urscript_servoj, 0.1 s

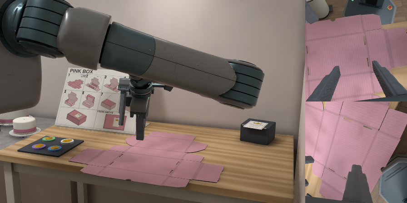R joints 67 43 -86 134 56 -78 -36, 480 -104 137, 24 26 -94, -77 -54 -34, 0. L joints 82 19 -96 83 102 -82 84, 577 32 130, -30 -12 -94, -38 93 0, 76. Torso joints 768. Base. Camera -368 -933 529, 72 66 -23, 67 -74 0
servoj([1.1677, 0.7505, -1.4956, 2.3314, 0.9736, -1.3572, -0.6213]) # right
rq_move(255) # right
servoj([1.4253, 0.3336, -1.6805, 1.4484, 1.7842, -1.4278, 1.4666]) # left
rq_move(103) # left
set_torso([0.768])
set_base([0.000, 0.000, 0.0000])

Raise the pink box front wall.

servoj([1.1167, 0.6987, -1.5620, 2.3061, 1.0670, -1.5409, -0.4085]) # right
servoj([1.3620, 0.2473, -1.7018, 1.3313, 1.7418, -1.3794, 1.4342]) # left
set_base([0.000, 0.000, 0.0002])
